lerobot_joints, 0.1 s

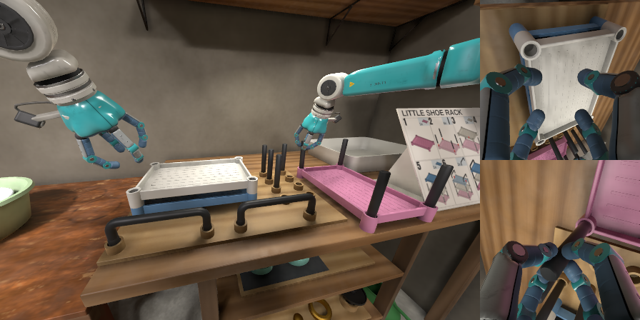R joints 64 67 -61 71 -102 62 65, 621 -467 130, 41 -2 -91, -63 72 -30, 13, tips 0 -13 122, 12 0 122, 0 14 122, -15 0 122. L joints 90 44 -82 98 -107 59 115, 552 72 181, 43 -26 -87, 76 62 18, 50, tips 0 32 123, 32 0 123, 0 -32 123, -32 0 123. Torso joints 407. Base. Head -21 20. Camera 163 -33 280, 88 -34 -34, -36 -93 0
{"right_j1.pos": 63.7, "right_j2.pos": 66.9, "right_j3.pos": -61.1, "right_j4.pos": 71.0, "right_j5.pos": -101.6, "right_j6.pos": 62.4, "right_j7.pos": 65.4, "right_grip.pos": 10, "right_thumb_x.pos": 0.0, "right_thumb_y.pos": -12.6, "right_thumb_z.pos": 122.1, "right_index_x.pos": 11.7, "right_index_y.pos": 0.0, "right_index_z.pos": 121.9, "right_middle_x.pos": 0.0, "right_middle_y.pos": 13.6, "right_middle_z.pos": 121.8, "right_ring_x.pos": -15.2, "right_ring_y.pos": 0.0, "right_ring_z.pos": 121.7, "left_j1.pos": 89.8, "left_j2.pos": 44.3, "left_j3.pos": -82.0, "left_j4.pos": 97.7, "left_j5.pos": -107.2, "left_j6.pos": 58.7, "left_j7.pos": 115.3, "left_grip.pos": 40, "left_thumb_x.pos": 0.0, "left_thumb_y.pos": 31.7, "left_thumb_z.pos": 122.9, "left_index_x.pos": 31.9, "left_index_y.pos": 0.0, "left_index_z.pos": 123.2, "left_middle_x.pos": 0.0, "left_middle_y.pos": -32.0, "left_middle_z.pos": 122.8, "left_ring_x.pos": -31.8, "left_ring_y.pos": 0.0, "left_ring_z.pos": 123.0, "t1.pos": 406.9, "forward.pos": 0.0, "left.pos": 0.0, "turn_left.pos": 0.0, "pan.pos": -21.0, "tilt.pos": 19.6}

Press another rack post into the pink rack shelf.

{"right_j1.pos": 62.9, "right_j2.pos": 65.5, "right_j3.pos": -61.5, "right_j4.pos": 68.9, "right_j5.pos": -101.7, "right_j6.pos": 61.3, "right_j7.pos": 64.4, "right_grip.pos": 0, "right_thumb_x.pos": 0.0, "right_thumb_y.pos": 4.4, "right_thumb_z.pos": 111.9, "right_index_x.pos": -13.8, "right_index_y.pos": 1.0, "right_index_z.pos": 103.7, "right_middle_x.pos": -1.0, "right_middle_y.pos": -11.9, "right_middle_z.pos": 104.3, "right_ring_x.pos": 11.1, "right_ring_y.pos": 1.0, "right_ring_z.pos": 105.9, "left_j1.pos": 89.8, "left_j2.pos": 44.0, "left_j3.pos": -82.0, "left_j4.pos": 97.2, "left_j5.pos": -107.0, "left_j6.pos": 58.7, "left_j7.pos": 115.0, "left_grip.pos": 40, "left_thumb_x.pos": 0.0, "left_thumb_y.pos": 32.2, "left_thumb_z.pos": 122.9, "left_index_x.pos": 31.5, "left_index_y.pos": 0.0, "left_index_z.pos": 122.4, "left_middle_x.pos": 0.0, "left_middle_y.pos": -32.1, "left_middle_z.pos": 122.7, "left_ring_x.pos": -32.4, "left_ring_y.pos": 0.0, "left_ring_z.pos": 123.1, "t1.pos": 406.6, "forward.pos": 0.0, "left.pos": 0.0, "turn_left.pos": 0.0, "pan.pos": -20.9, "tilt.pos": 19.7}
